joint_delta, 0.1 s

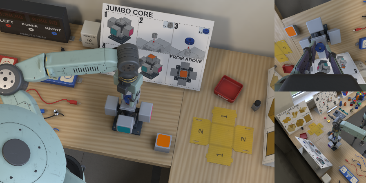R joints -68 111 74 118 64 94 -57, 619 28 927, 0 0 -100, -7 100 0, 28. Torso joints 580. Base. Camera 6 -380 2278, 42 25 -87, 54 -84 1

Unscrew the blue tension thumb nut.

R499509500499493496219490 B500500500
